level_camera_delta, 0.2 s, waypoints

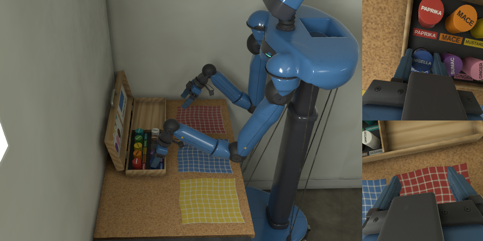R 23 1196 1765, -57 82 -2, -3 0 100, 94. L -122 1278 1370, -38 93 -1, -3 0 100, 39. Base. Camera 2154, 0 60 80, 100 -1 0

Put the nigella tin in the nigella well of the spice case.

L500500500500500500515 B500500500
